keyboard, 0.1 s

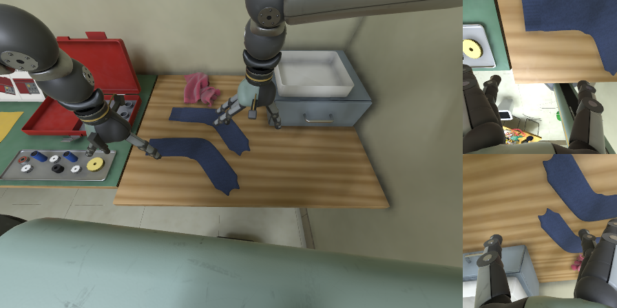R 61 401 358, 0 100 0, -99 0 11, 126, tips 0 -76 145, 23 103 129, 0 74 147, -23 103 129. L -285 432 273, 0 100 0, 99 0 -11, 126, tips 0 76 145, 23 -103 129, 0 -74 147, -23 -103 129. Base. Camera 585, 0 85 53, 100 0 0

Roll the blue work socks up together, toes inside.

R> d2 L> d2 r1 B 0 7 -0.1
